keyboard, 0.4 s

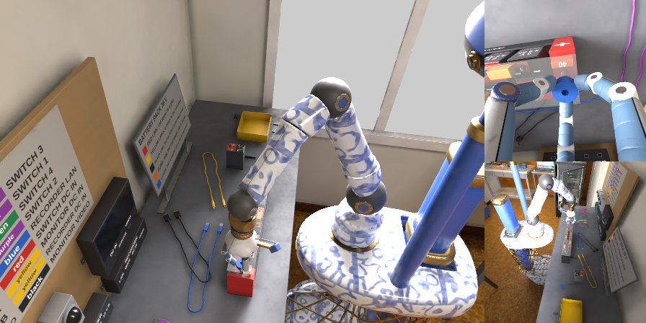R 15 922 584, 1 100 1, -74 1 -67, 25, tips 0 -20 146, 18 10 146, -17 12 146. Base. Camera 1075, 1 67 74, 100 -2 0

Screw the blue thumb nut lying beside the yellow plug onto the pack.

> e50 j1 x15 middle 0 -1 0
